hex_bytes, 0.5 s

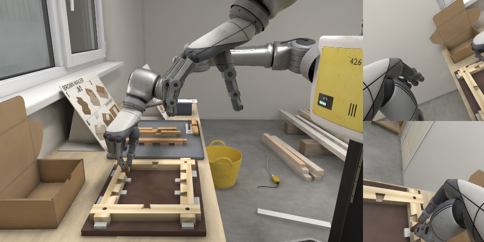R -149 335 661, 1 100 0, -53 1 -85, 0, tips 17 40 134, 17 61 135, 7 49 67, -11 47 60. L 41 118 462, 0 100 0, 98 0 22, 104, tips 9 10 133, 25 -112 135, 6 -113 135, -11 -113 131. Base. Camera 448, 0 31 95, 100 -1 0

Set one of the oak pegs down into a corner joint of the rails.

902C7788F8057FC800FFF8008008008008008008008008008008008007F3802802800800800000800800800800800800800800800800800800800800800
